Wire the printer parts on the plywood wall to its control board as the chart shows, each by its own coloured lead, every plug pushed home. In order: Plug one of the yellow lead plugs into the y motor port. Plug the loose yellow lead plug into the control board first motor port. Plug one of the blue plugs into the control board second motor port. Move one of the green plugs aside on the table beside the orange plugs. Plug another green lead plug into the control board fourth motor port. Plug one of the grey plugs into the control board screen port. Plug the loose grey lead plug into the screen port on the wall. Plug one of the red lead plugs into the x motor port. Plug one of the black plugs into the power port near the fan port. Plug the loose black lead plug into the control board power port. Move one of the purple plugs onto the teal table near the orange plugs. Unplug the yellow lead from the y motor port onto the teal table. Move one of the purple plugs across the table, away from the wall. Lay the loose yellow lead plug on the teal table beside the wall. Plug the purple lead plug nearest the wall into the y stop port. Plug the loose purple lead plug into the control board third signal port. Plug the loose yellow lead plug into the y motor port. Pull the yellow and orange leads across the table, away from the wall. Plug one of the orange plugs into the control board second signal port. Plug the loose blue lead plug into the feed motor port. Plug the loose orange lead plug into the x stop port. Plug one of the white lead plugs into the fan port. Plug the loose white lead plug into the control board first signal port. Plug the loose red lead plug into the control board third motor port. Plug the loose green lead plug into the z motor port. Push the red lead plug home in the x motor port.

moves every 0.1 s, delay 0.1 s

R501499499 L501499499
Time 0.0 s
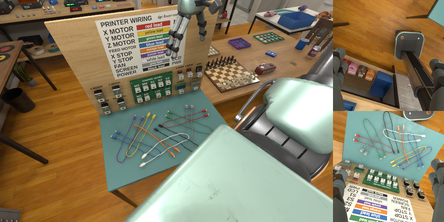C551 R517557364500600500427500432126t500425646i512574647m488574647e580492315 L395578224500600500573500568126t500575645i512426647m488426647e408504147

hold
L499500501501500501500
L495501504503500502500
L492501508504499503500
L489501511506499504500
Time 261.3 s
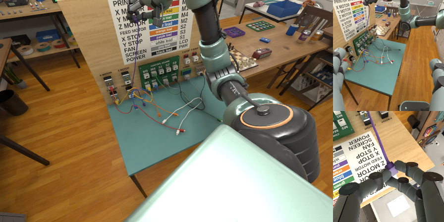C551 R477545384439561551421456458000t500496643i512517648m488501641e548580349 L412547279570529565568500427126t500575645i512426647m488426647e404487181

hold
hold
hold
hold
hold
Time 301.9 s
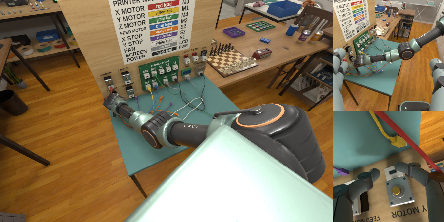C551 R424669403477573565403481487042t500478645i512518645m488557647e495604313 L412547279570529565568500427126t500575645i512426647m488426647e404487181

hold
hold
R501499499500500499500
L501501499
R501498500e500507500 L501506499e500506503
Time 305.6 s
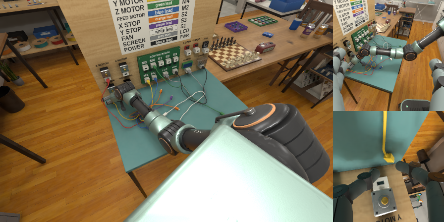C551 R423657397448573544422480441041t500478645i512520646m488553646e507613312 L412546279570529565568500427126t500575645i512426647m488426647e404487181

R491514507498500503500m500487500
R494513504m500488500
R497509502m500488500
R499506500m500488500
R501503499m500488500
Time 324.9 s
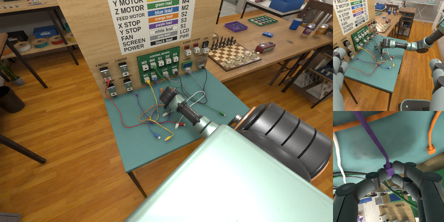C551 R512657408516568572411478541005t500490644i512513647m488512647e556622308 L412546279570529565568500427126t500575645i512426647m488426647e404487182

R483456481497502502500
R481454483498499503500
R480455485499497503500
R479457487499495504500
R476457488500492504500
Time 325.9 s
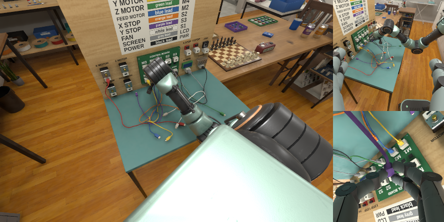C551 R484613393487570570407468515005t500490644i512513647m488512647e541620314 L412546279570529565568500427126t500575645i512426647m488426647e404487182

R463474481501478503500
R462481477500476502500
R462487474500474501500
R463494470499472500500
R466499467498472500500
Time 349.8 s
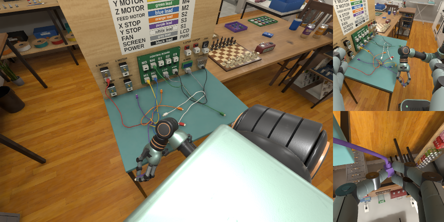C551 R472655293452573451554480418005t500490644i512513647m488512647e555629267 L412547279570529565568500427126t500575645i512426647m488426647e404487182

R481507524501506500500
R482509526501505500500
R484511526
R486512526500502500500
R490513522
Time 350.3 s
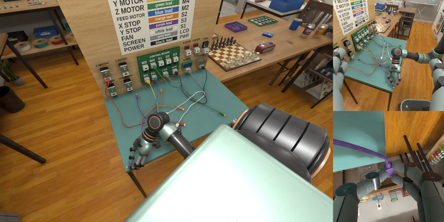C551 R461660308448573455546480414005t500490644i512514647m488512647e545630279 L412547279570529565568500427126t500575645i512426647m488426647e404487182

R494513516
R498508508
hold
hold
hold
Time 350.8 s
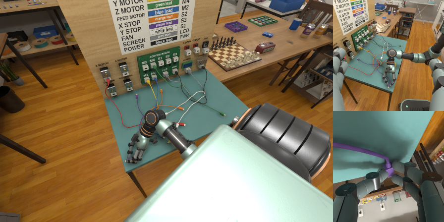C551 R458665313448573456545480413005t500491644i512514647m488512647e543630282 L412546279570529565568500427126t500575645i512426647m488426647e404487182

Rt500499499i500503500m500501500
Rt500485500i500511500m500501500
Rt500487498i500512499m500499500
Rt500485499i500511499
Rt500497500i500501500m500499500
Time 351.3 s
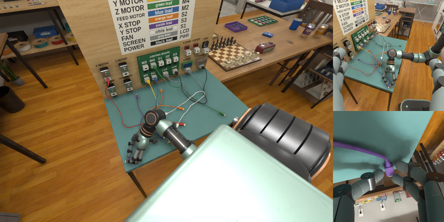C551 R458665313448573456545480413019t500481643i512521647m488512647e544630282 L412546279570529565568500427126t500575645i512426647m488426647e404487182

Rt500503502i500496501
Rt500506502i500494501
Ri500495500
hold
Rt500501500
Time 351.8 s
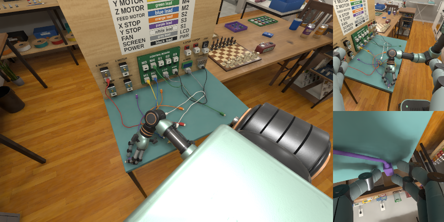C551 R458665313448573456545480413018t500481645i512520647m488512647e543630282 L412546279570529565568500427126t500575645i512426647m488426647e404487182

hold
hold
hold
R503485501
R507471503
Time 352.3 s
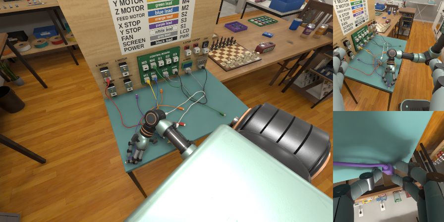C551 R458664313448573456545480413017t500481645i512519647m488512647e543630282 L412547279570529565568500427126t500575645i512426647m488426647e404487182

R523467510
R537471517t500499501
R539477517t500498501
R529484513i500501500
R515492506
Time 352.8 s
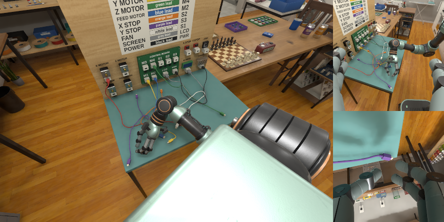C551 R471650320448573456545480413018t500480645i512519647m488512647e560626294 L412546279570529565568500427126t500575645i512426647m488426647e404487182

hold
R500499499
hold
R501499500
R501494500e500495500 L502494499e500495501
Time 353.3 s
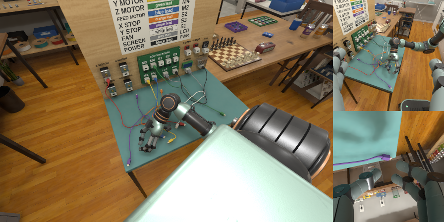C551 R474649321448573456545480413019t500480645i512520647m488512647e566623298 L412547279570529565568500427126t500575645i512426647m488426647e404487182

R501486500e500486500 L501486499e500486501
R501478499e500479500 L501478499e500479502
R501474499e500477501 L501474499e501476501
R501474499e500478502 L501474499e502477501
R501477500e500479501 L501477499e501479501
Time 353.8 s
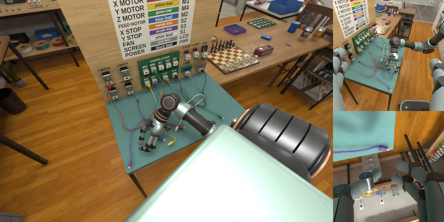C551 R474648321448573456545480413019t500480646i512520647m488512647e566624299 L412546279570529565568500427126t500575645i512426647m488426647e405488182

R500483500e499480498 L501482499e498480502
R500492500e498488497 Le497488502
hold
hold
hold
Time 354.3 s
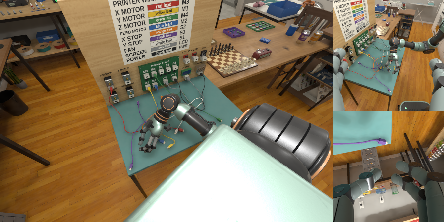C551 R474649321448573456545480413019t500480646i512520647m488512647e565623298 L412547279570529565568500427126t500575645i512426647m488426647e404487182

hold
B500499501
B497492507
R501499499 B491479519
B485464533
R506499501500500501500 B482453542
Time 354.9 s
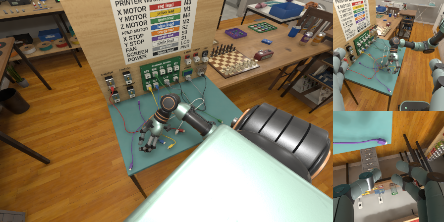C551 R475649321448573456545480413019t500480646i512520647m488512647e568623299 L412547279570529565568499427126t500575645i512426647m488426647e406487182

R508499501 B480448546
B480449545
B483455541
B488467530
B494483516
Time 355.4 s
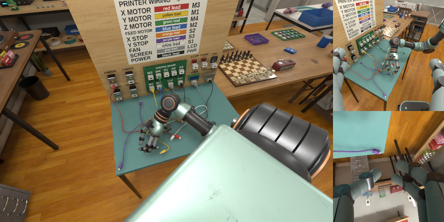C551 R473649321447573456546480413019t500480646i512520647m488512647e563623298 L411546279570529565568500427126t500575645i512426647m488426647e402488182

hold
hold
hold
hold
hold
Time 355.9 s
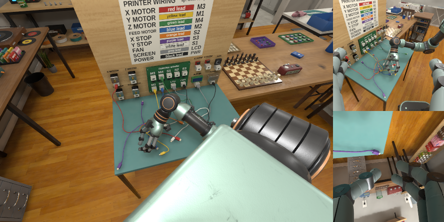C551 R474649321448573456545480413019t500480646i512520647m488512647e566623298 L412547279570529565568500427126t500575645i512426647m488426647e405488182

hold
hold
hold
hold
hold
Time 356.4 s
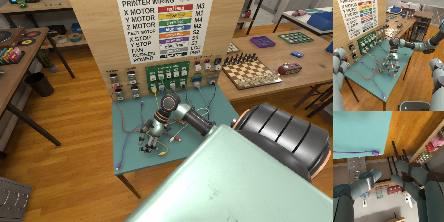C551 R474649321448573456545480413019t500480646i512520647m488512647e565623298 L412547279570529565568500427126t500575645i512426647m488426647e404487182

R507502500500507500500
R514505502500514500500
R526511504500518500500
R535515507500519501500
R540517508500518501500
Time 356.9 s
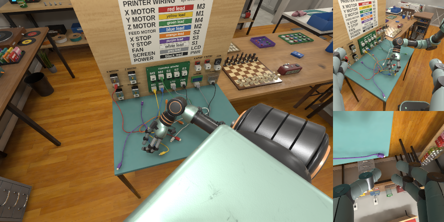C551 R479652322441573465531480407019t500480646i512520647m488512647e579617298 L412547279570529565568500427126t500575645i512426647m488426647e404487182

R542518508500518500500
R542519509500519500500
R541520509500519501500
R532521507500519501500
R522521504500518501500
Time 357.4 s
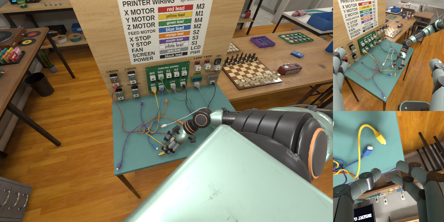C551 R500662327433573486498479402019t500480646i512520647m488512647e605584308 L412547279570529565568500427126t500575645i512426647m488426647e404487182

R509517501500512500500
R501512499
R497505499
hold
hold
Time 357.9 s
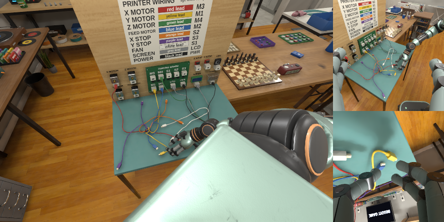C551 R505670328431573497481479404019t500480646i512520647m488512647e607587300 L412547279570529565568500427126t500575645i512426647m488426647e404487182

hold
R494505499502497501500
R488510498504492501500
R486510497507488502500
R488510497508486502500
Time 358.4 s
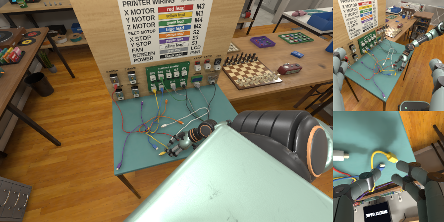C551 R502672328431572496486482403019t500480646i512520647m488512647e604594295 L412547279570529565568500427126t500575645i512426647m488426647e404487182

R489512497506489501500
R490513497503493501500
R494511497
R497509497501499500500
R500505498
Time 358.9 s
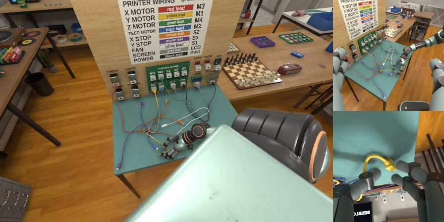C551 R497679327430571491503490401019t500480646i512520647m488512647e596607287 L412547279570529565568500427126t500575645i512426647m488426647e404487182

R501501499500500500500
hold
hold
R501501502496500498500
R501501503493500496500
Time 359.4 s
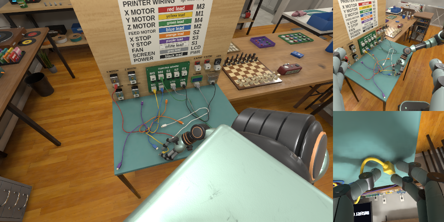C551 R496680327430571491503490401019t500480646i512520647m488511646e595608286 L412547279570529565568500427126t500575645i512426647m488426647e404487182

hold
R501501500498500498500
hold
R502501500
hold
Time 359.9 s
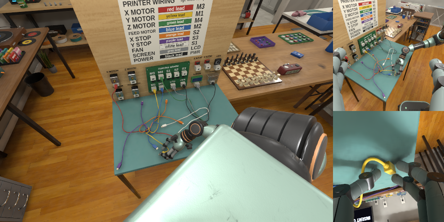C551 R496680327433573485503483401019t500480646i512520647m488512647e593609289 L412547279570529565568500427126t500575645i512426647m488426647e404487182

Rt500509500i500491499m500501500
Rt500525491i500480492
Rt500525490i500480491m500483491
Rt500523488i500480490m500482491
Rt500525485
Rt500525483i500480490
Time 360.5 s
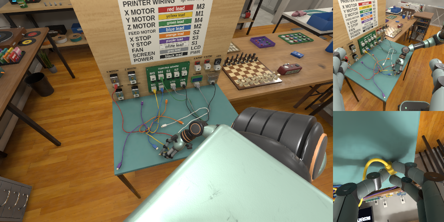C551 R497680327433573485503483402000t500493643i512513645m488504642e593609289 L412547279570529565568500427126t500575645i512426647m488426647e404487182

Rt500525482m500493497
Rt500525481
hold
hold
hold
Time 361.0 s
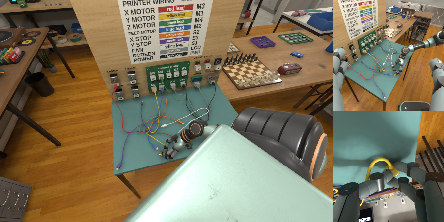C551 R497680327433573486503483401000t500498640i512517646m488502642e593609288 L412547279570529565568500427126t500575645i512426647m488426647e404487182

R499486502496502494500
R497471504491505488500
R496459509490510483500
R496457511491516481500
R496456514493523482500
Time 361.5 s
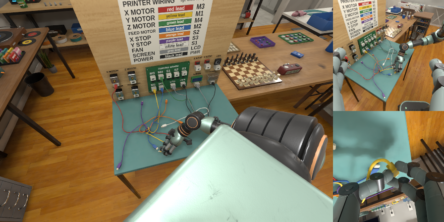C551 R496671329443581483492474404000t500499640i512517646m488502642e593606296 L412547279570529565568500427126t500575645i512426647m488426647e404487182

R496456515494528484500
R496456518496533487500
R496459519497536490500
R496461522498539494500
R495463524499540498500
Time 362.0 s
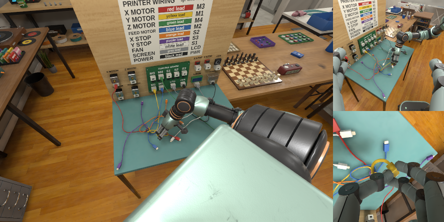C551 R494648339462592498440474425000t500499640i512517646m488502642e590603309 L412547279570529565568500427126t500575645i512426647m488426647e404487182

R494466528501539502500
R493469530502537505500
R492472531503533508500
R491474534505531510500
R491478536506527511500
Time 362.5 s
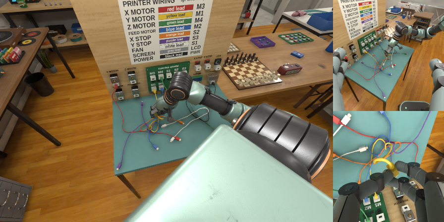C551 R491631354465591524407470479000t500499640i512518646m488502642e582605316 L412547279570529565568500427126t500575645i512426647m488426647e404487182

R491481536507522512500
R492484532506517510500
R494489524505512508500
R498494512503506505500
hold
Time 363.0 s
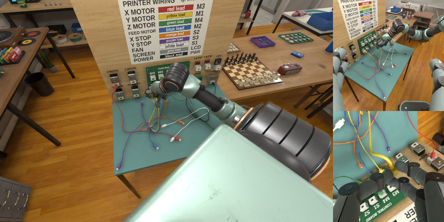C551 R486622372463581546412454509000t500499640i512518646m488502642e575608318 L412547279570529565568500427126t500575645i512426647m488426647e404487182

hold
R501499499
R500500501501500500500
R497506508501503501500
R494512516500507501500
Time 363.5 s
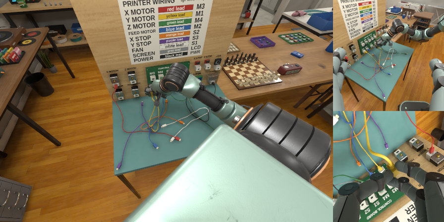C551 R486622374462579548413452510000t500499639i512518646m488502642e573610317 L412547279570529565568500427126t500575645i512426647m488426647e404487182

R491519524500511501500
R489524529501513500500
R487529530502514498500
R486531529502514496500
R485533527502513493500
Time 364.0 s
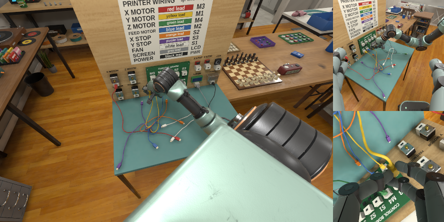C551 R481633387472579555416452526000t500499639i512518646m488502642e555620311 L412547279570529565568500427126t500575645i512426647m488426647e404487182

R485535525502512490500
R486536522503510487500
R486537521504507484500
R487538519506503481500
R488540518507499479500
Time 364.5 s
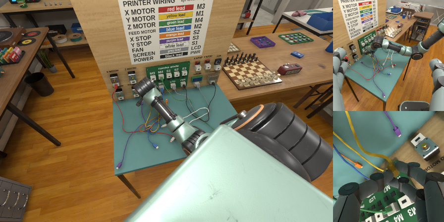C551 R474652400498580560415467541000t500499639i512518646m488502642e527623307 L412547279570529565568500427126t500575645i512426647m488426647e404487181

R491541517507494477500
R494538516507490476500
R499533512506488477500
R504527510504488479500
R508520507503490483500
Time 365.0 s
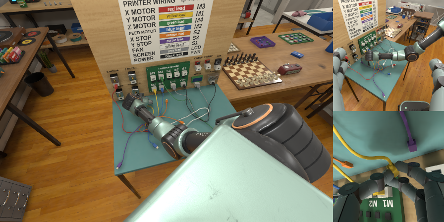C551 R470672409521568570404500528000t500499639i512518646m488502642e510616310 L412547279570529565568500427126t500575645i512426647m488426647e405487181

R508512505502493488500
R506505502
hold
R502499500500500500500
hold
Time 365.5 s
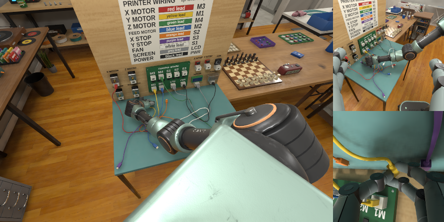C551 R473678411526562574403517519000t500499639i512518646m488502642e507613312 L412547279570529565568500427126t500575645i512426647m488426647e404488181

hold
Rt500505496i500498498
Rt500484502i500513500
Rt500485501i500512499
Rt500486501i500513499
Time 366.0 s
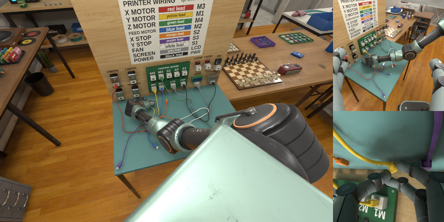C551 R473678411526562574403518519002t500492640i512523646m488499640e507613313 L412547279570529565568500427126t500575645i512426647m488426647e404487181

Rt500496502i500503500
Rt500501502i500497501
Ri500494501
Rt500501502
Rt500499502
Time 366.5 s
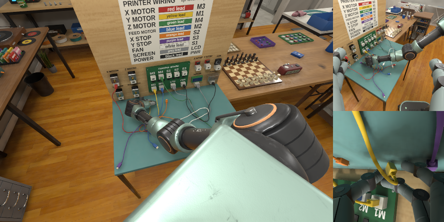C551 R473678411526562574403518519008t500485643i512526646m488495639e507613313 L412547279570529565568500427126t500575645i512426647m488426647e404487181

Rt500498502
hold
Rt500499501
R500498499
R496492495500500501500
R491486492499500504500
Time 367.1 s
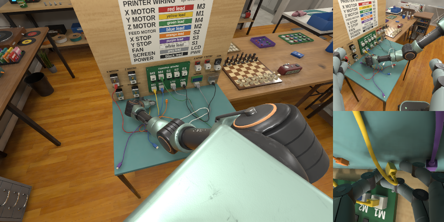C551 R472678411526562574403518519009t500483645i512525646m488495638e507613313 L412547279570529565568500427126t500575645i512426647m488426647e404487181

R489485490498501511500
R490487491497503517500
R491490492496503520500
R491491493496503520500
R490492492497502516500
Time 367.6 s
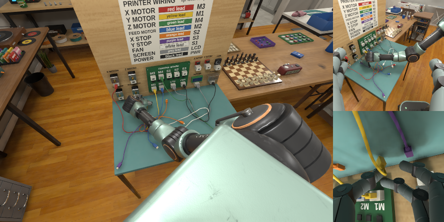C551 R466672407511570571403494522009t500483645i512525646m488495638e512618308 L412547279570529565568500427126t500575645i512426647m488426647e404487181

R489493492498502512500
R492495494499501507500
hold
hold
hold
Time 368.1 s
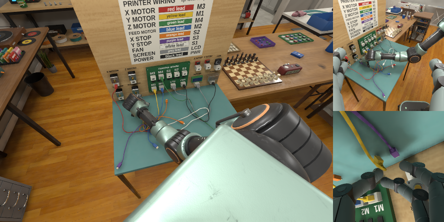C551 R462670404502573569405480524009t500483645i512525646m488495638e514620305 L412547279570529565568500427126t500575645i512426647m488426647e404487181

R498492500
R494487500
R488489500
R486497499
R489500499
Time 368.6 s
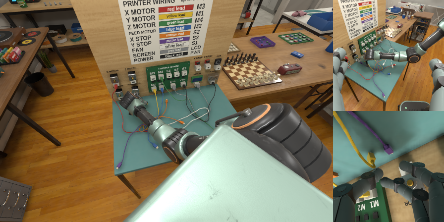C551 R457667404502573569405480524009t500483645i512525646m488495638e510618306 L412547279570529565568500427126t500575645i512426647m488426647e404487181

hold
hold
hold
hold
hold
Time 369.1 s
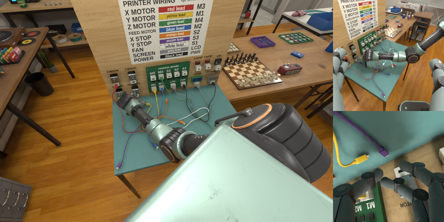C551 R456667404502573569405480524009t500483645i512525646m488495638e509617306 L412547279570529565568500427126t500575645i512426647m488426647e404487181

hold
R501500500t500498500i500497500m500504502
R504506504t500496500i500495500m500525508
R506513508500499500500
R507518511500497500500
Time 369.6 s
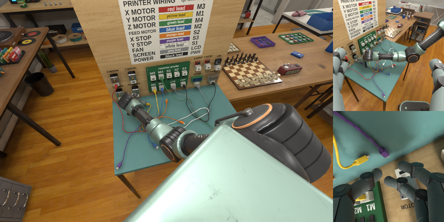C551 R457669406502573569405480524016t500481645i512522646m488506643e510617307 L412547279570529565568500427126t500575645i512426647m488426647e404487181

R506520512500496500500
R504519511500496500500m500503501
R501516510
R500512505
R500508502
